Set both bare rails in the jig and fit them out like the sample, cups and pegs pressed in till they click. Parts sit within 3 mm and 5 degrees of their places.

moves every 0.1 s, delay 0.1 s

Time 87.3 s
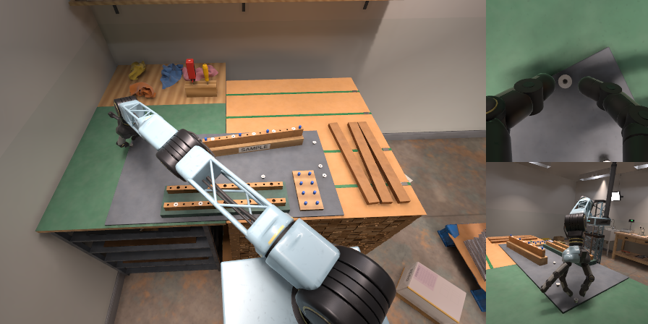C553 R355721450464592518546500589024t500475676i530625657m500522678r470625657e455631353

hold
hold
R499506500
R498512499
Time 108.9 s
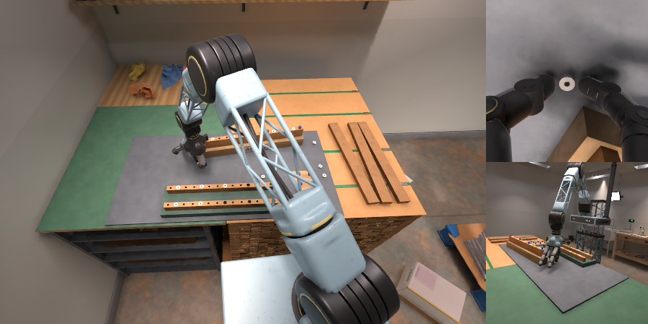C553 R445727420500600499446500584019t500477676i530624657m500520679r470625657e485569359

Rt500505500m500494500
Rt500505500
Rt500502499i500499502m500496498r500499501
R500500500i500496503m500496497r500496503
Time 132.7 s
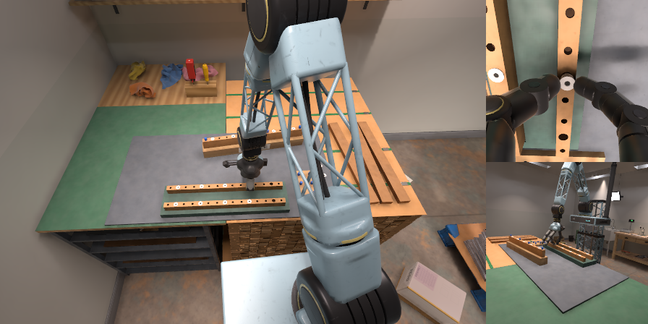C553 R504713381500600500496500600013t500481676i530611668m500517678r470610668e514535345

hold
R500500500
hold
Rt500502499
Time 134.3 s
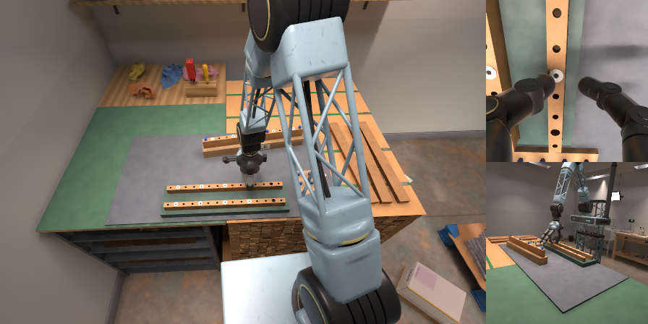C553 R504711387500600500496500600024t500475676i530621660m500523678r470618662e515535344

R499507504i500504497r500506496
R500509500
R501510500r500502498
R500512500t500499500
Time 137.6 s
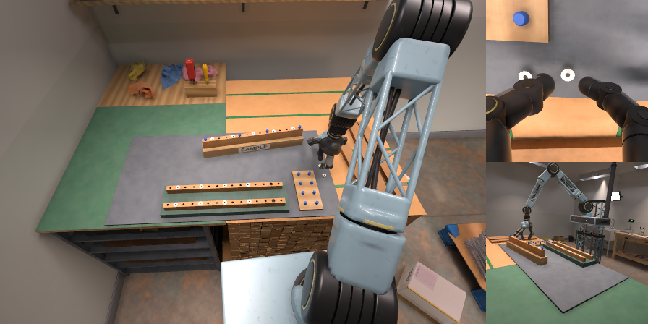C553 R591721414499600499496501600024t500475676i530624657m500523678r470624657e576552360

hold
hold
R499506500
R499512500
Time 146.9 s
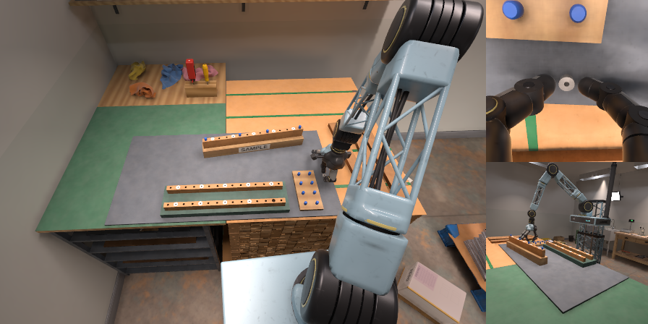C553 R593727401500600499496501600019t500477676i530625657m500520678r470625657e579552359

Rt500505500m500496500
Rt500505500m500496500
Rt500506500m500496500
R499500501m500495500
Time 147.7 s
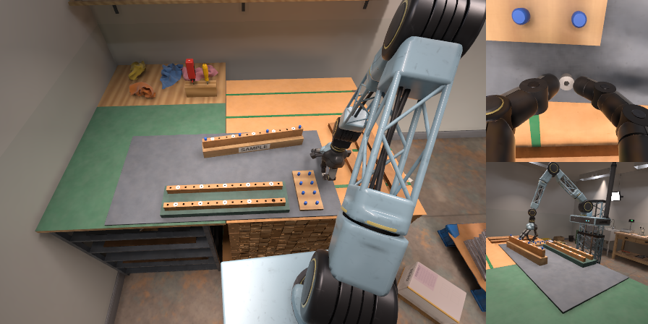C553 R589721399500600500496500600013t500480676i530621660m500517678r470622660e576546355

R457476474i500492506
R454481472i500493505r500499500
R453486471
R453488470
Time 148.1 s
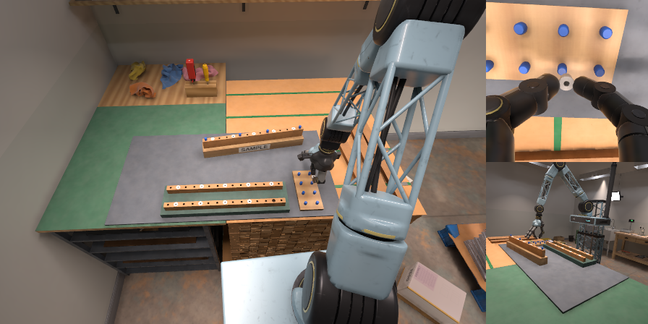C553 R568712386500600500496500600013t500480676i530612667m500517678r470612667e562535348

R452490470
R451491470
R451492471
R451494470
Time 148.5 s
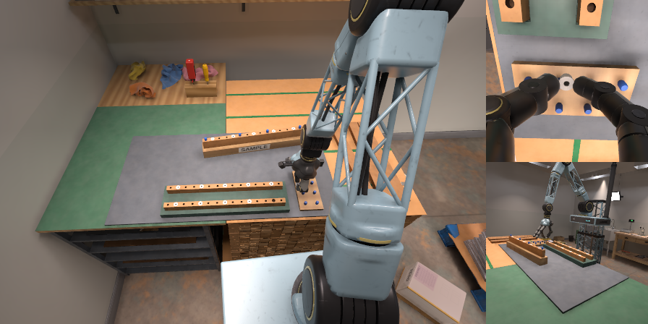C553 R550709375500600500496500600013t500480676i530612667m500517678r470611668e548529343

R452497470
R455500472
R466505479
R479509487
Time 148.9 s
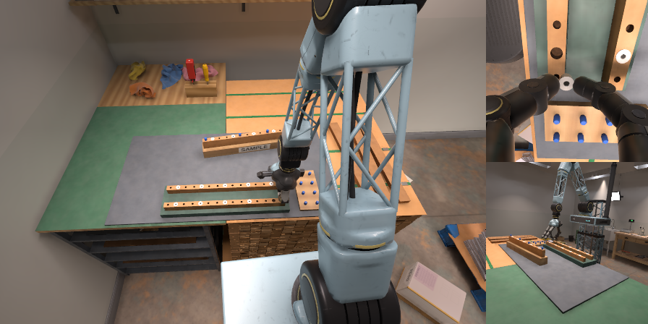C553 R531709363500600500496500600013t500480676i530612667m500517678r470611668e534526339

R491508494
hold
hold
hold
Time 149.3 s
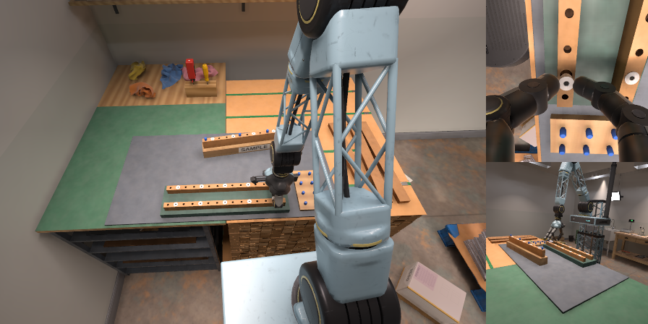C553 R530710362500600500496500600013t500480676i530612667m500517678r470611668e532528341

hold
hold
hold
R500502500
R500505501
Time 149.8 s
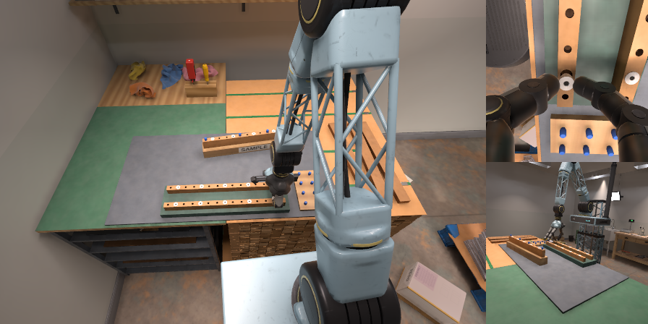C553 R530711363500600500496500600013t500480676i530612667m500517678r470611668e532528341

R500505501
R500504500
R500503499
R500503499
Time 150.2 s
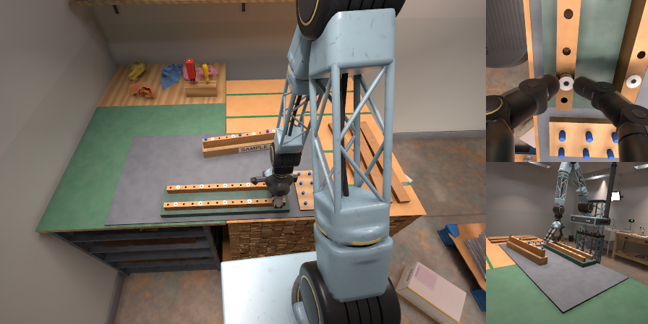C553 R530713363500600500496500600013t500480676i530612667m500517678r470611668e532530343

hold
hold
hold
Rt500501500m500497499r500503498
R500501500t500501500m500499500r500501500
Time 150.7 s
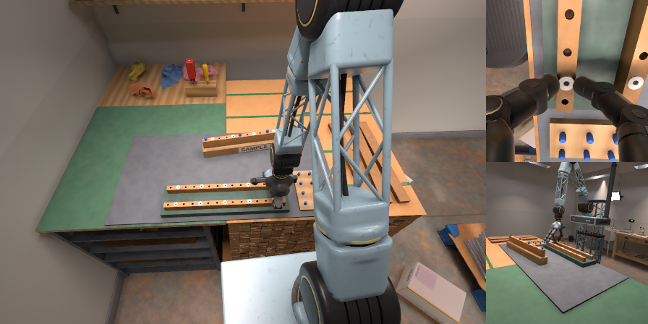C553 R530713362500600500496500600013t500480676i530612667m500517678r470611668e532530344

R500502500t500499500m500501500
Rm500501500
R500501500t500499500m500501500r500498501
R500500500t500498500m500501500r500497502
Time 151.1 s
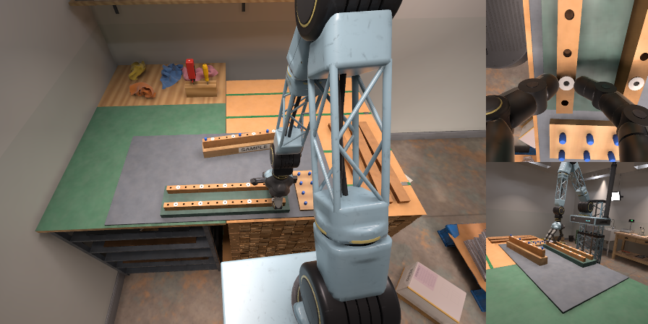C553 R530714362500600500496500600016t500479676i530612667m500518679r470611668e532531344

R500495501t500495500m500504500r500497502
R500490504
R499490511t500498500i500506496m500504500r500508495
R499494516i500509493r500513491
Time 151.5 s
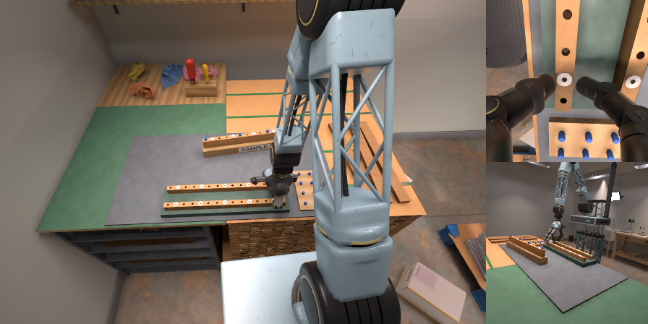C553 R529711365500600500496500600024t500475676i530613666m500522679r470610669e532528342

R499500515i500510492r500513490
R499504509i500507494r500509493
R499507504i500505496
R500508502r500504497
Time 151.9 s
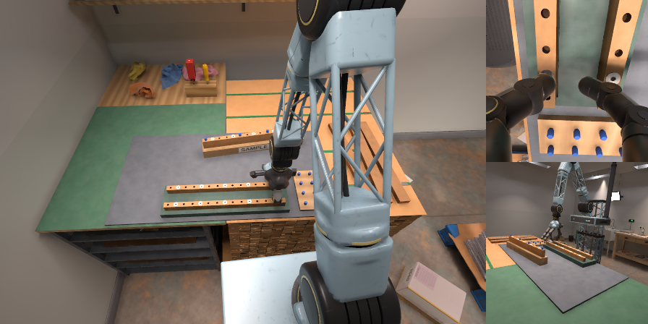C553 R529711369500600500496500600024t500475676i530622659m500523679r470622660e532530344

R500509501
R500511501
R500511501
Rt500498501
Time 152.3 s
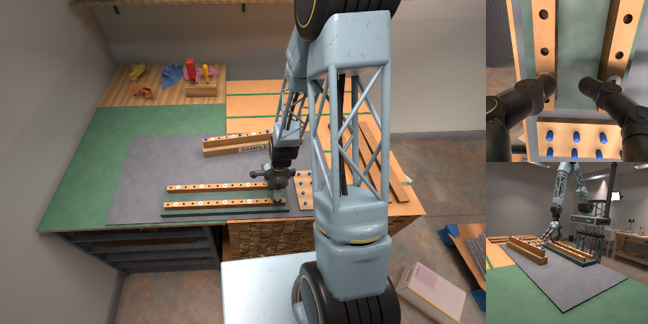C553 R529713369500600498496502600023t500477675i530624657m500523679r470624658e531531345

hold
Rt500497502
R500509501t500497503
R500504501
R501498502m500498500
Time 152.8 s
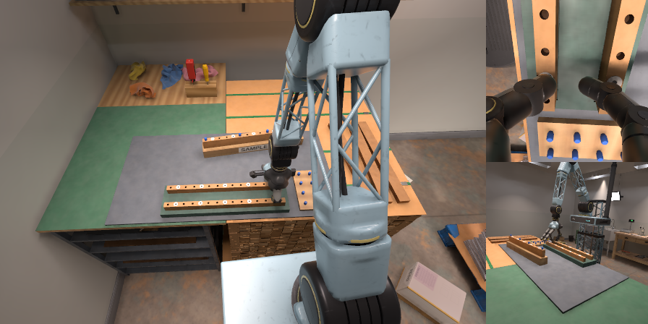C553 R529712369500600498496502600024t500476675i530624657m500523679r470623658e532531345

R503493503t500501501
R508489505t500503499i500498502m500494498r500500499
R520489513t500503499i500501500m500499499r500502498
R532492523
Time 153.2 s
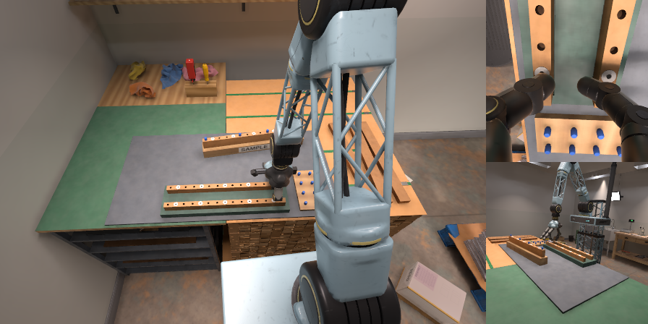C553 R531709371500600500496500600020t500476676i530624658m500519678r470622660e535528342

R540498528r500503497
R542502529r500504496
R542505529
R541506530
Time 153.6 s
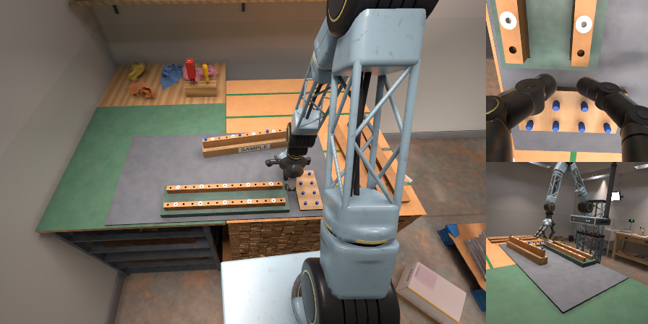C553 R550709384500600499496500600020t500477676i530624658m500521678r470621660e548531346

R541508529
R540509529
R539510528
R537511526
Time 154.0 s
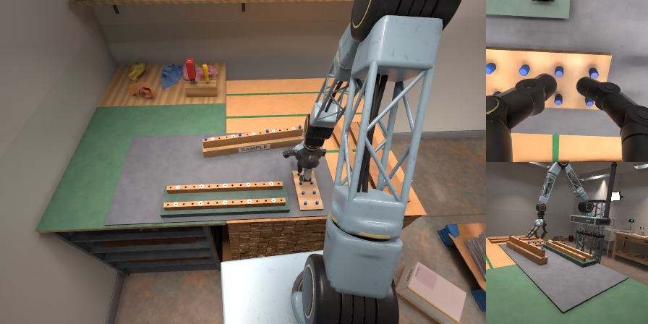C553 R567713396499600499496501600020t500477676i530624658m500521678r470621660e560537351

R528511519
R517509511
R507505505
hold
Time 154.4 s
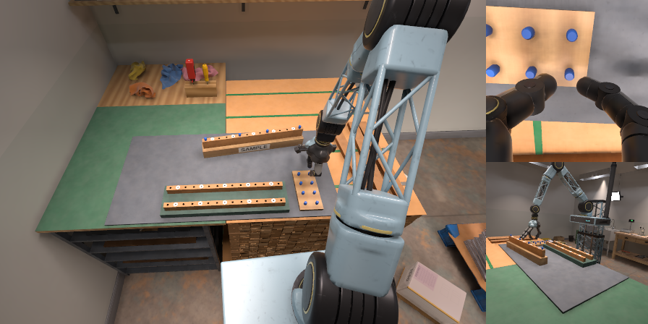C553 R575716401499600499496501600020t500477676i530624658m500521678r470621660e566542355

hold
hold
hold
R500507500
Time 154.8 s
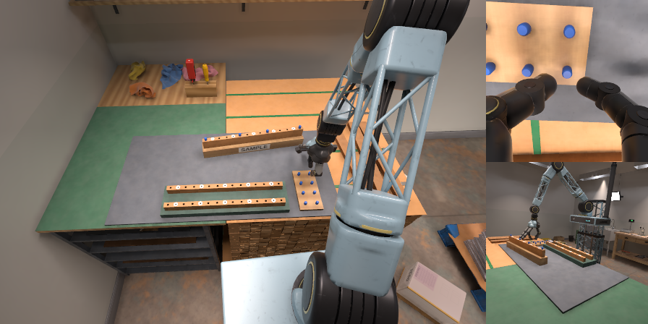C553 R575716401500600500496500600020t500477676i530624658m500521678r470621660e565542355

R500514500
R500516500
R500513500t500501500m500499500r500503497
R500508499t500504500m500496500
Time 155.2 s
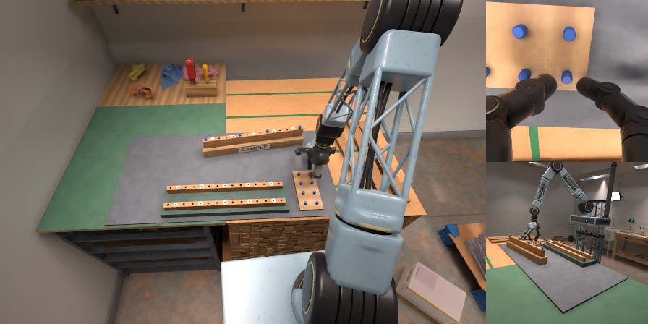C553 R575722401500600500496500600020t500477676i530624658m500521678r470621660e566546358

R500504500
Rt500504500m500496500r500504496
Rt500504500m500496500
Rt500504500m500496500
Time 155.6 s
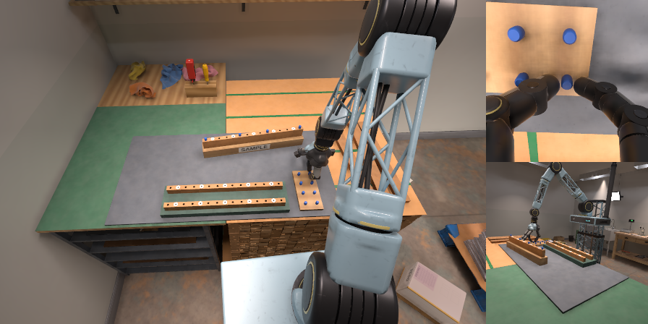C553 R575723402500600500496500600012t500481676i530624658m500517678r470620661e566547359

Rt500504500m500496500
Rt500501499i500500499m500497499r500504496
R499494499t500504498i500498502m500493497r500501499
R498487499t500505497i500493506m500490495r500497503
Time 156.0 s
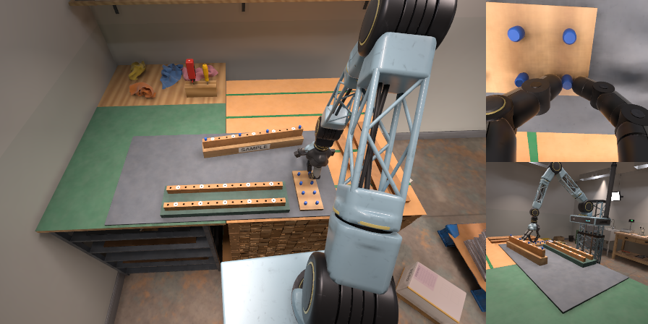C553 R575722401500600500496500600009t500482676i530621660m500515678r470619662e566547358

R491476497t500506498i500492506m500491496r500494505
R482469493t500507498i500491507m500490497r500493505
R469470488i500493505m500490497r500493505
R458477484i500492505m500489496
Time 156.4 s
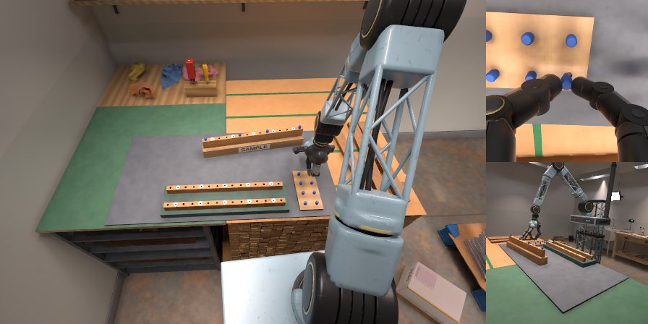C553 R568711399500600500496500600008t500483675i530612667m500514678r470611668e560537351

R452484483i500495503r500494504
R450489482i500494503
R450493481i500494503
R450495481i500494504
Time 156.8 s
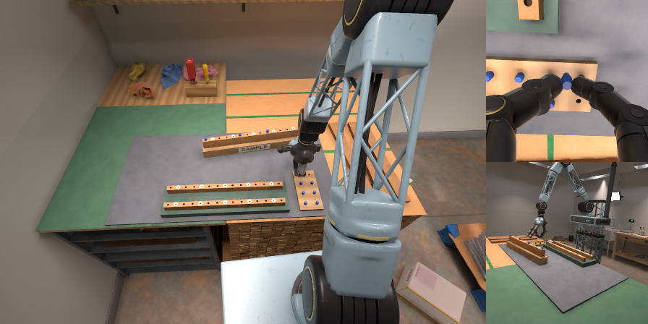C553 R550706392500600500496500600008t500483676i530605671m500514678r470607671e545531345

R450496481i500493503r500498501
R449497481
R449498480i500498501
R449498481i500497501r500498501
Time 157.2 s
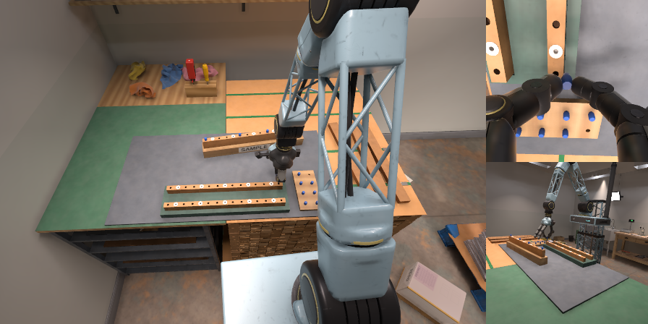C553 R526705383500600500496500600008t500483676i530597675m500514678r470604672e531528341

R449498481
R449498481
R449498480r500498501
R450498480
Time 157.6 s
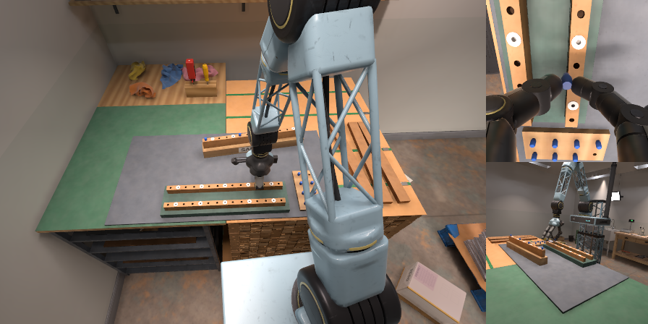C553 R507704376500600500496500600008t500483676i530594676m500514678r470603673e516527335

R450498480
R449499481r500498501
R449500481
R449502481
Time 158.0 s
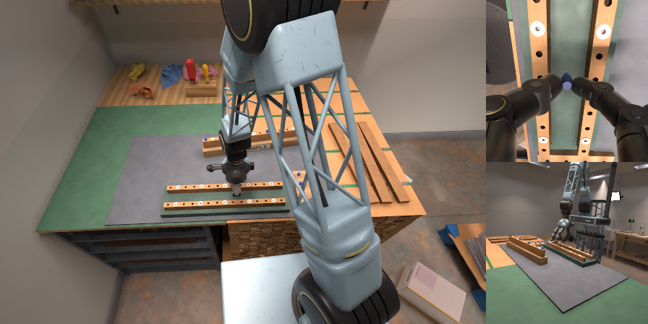C553 R483703367500600500496500600008t500483676i530594676m500514678r470600674e501527328

R450504481
R454507482r500498501
R467511487
R480512492
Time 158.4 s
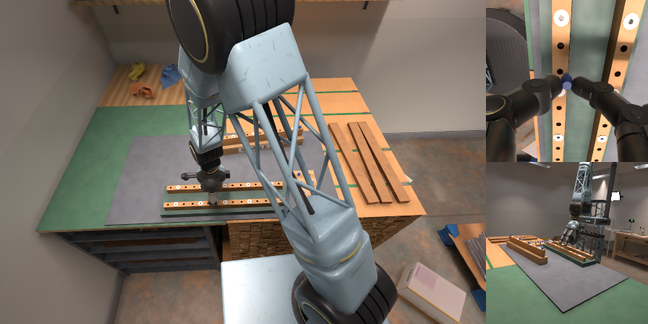C553 R465706361501600500496500600008t500483676i530594676m500514678r470599675e489531323

R492508497
hold
R500499500500500501500
hold
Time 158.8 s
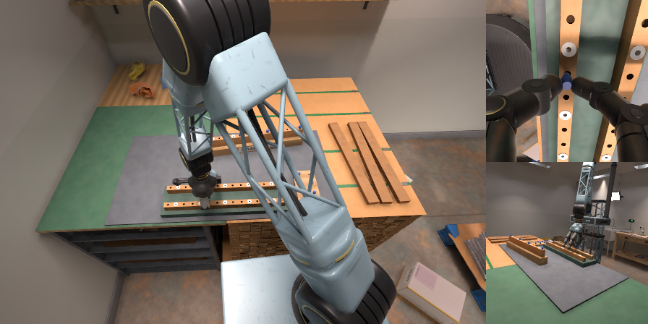C553 R463708360500600500496500600008t500483676i530594676m500514678r470599675e487532324

hold
hold
R501500500
hold
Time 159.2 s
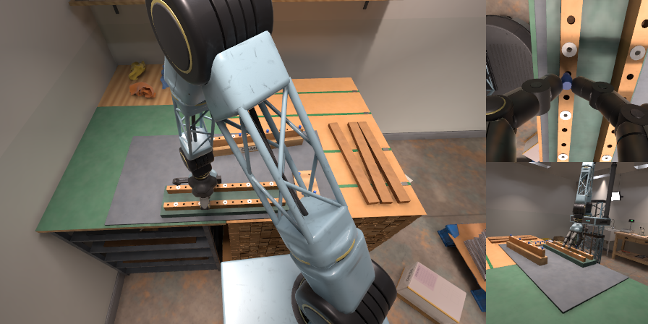C553 R463708360500600500496500600008t500483676i530594676m500514678r470599675e487532324

hold
hold
R501502501
R501504502
R501504502
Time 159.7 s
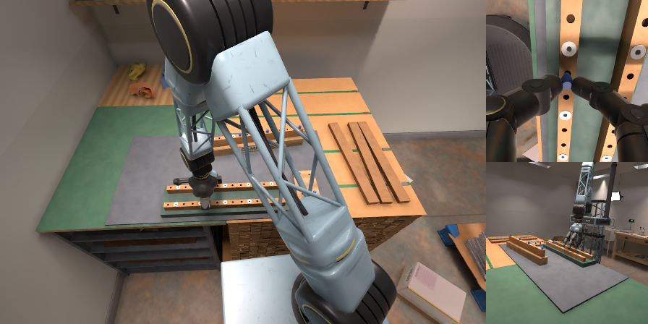C553 R463709360500600500496500600008t500483676i530594676m500514678r470599675e487533325

R501504501
R500504500
R500504500
hold
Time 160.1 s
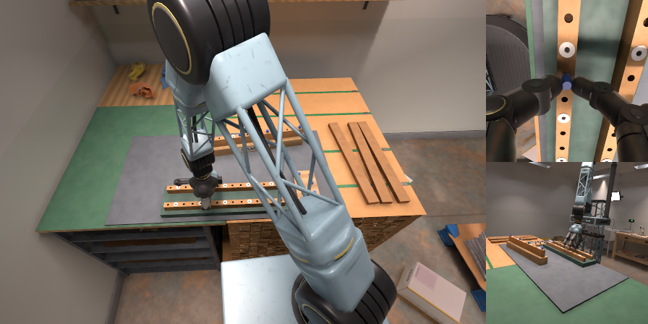C553 R463711360500600500496500600008t500483676i530594676m500514678r470599675e486534326

hold
hold
R500504499t500513494i500504498m500479490r500502499
R500506499t500522489i500505498m500467481r500502498
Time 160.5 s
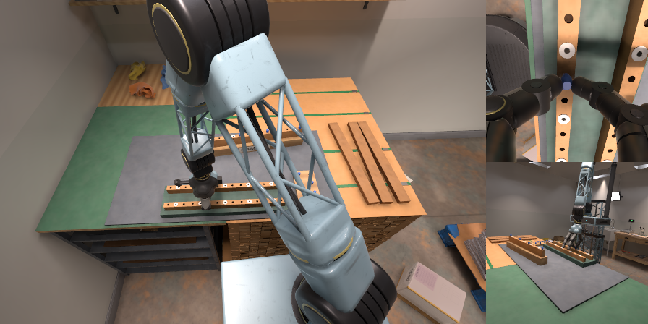C553 R463711360500600500496500600007t500483675i530595676m500514677r470599675e486534326

R500508499t500526487i500503499m500461477r500501499
R500509499i500499500r500499500
R500510499t500524488i500497501r500496502
R500511499i500497501
